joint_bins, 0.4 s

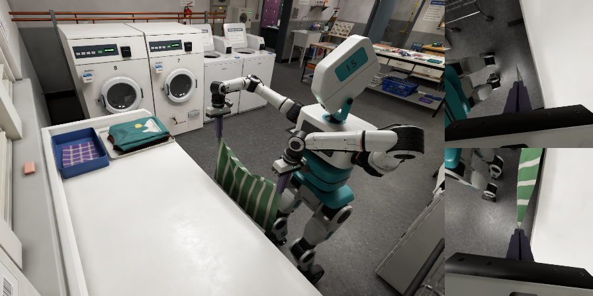R joints 128 60 -117 88 -65 95 -72, 463 -361 1062, -2 14 -99, 99 13 0, 2. L joints 140 23 -129 108 -46 64 150, 401 93 1036, 1 -7 -100, 100 0 1, 3. Torso joints 354. Base. Camera 987 591 1731, -41 -71 -57, -88 46 6

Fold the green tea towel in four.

127 127 128 127 128 127 128 0 127 128 128 127 128 128 127 4 128 163 128 128
